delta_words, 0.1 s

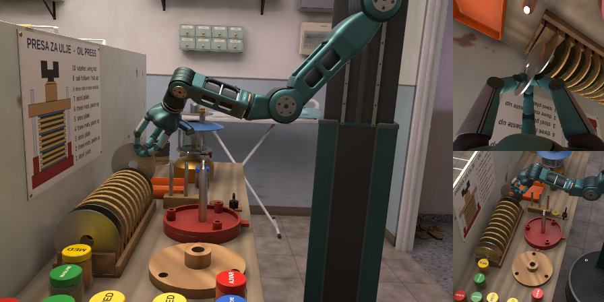R -231 226 1073, -55 84 -1, -5 -5 -100, 0, tips 0 -10 152, 4 2 150, -4 2 151. Base. Camera 374, 1 20 98, 100 -4 0

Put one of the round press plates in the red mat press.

R right 11 up 34 near 1 tipnear 6 cw 6 tipleft 5 open 42t500532477i467481466m534480464 B500500500
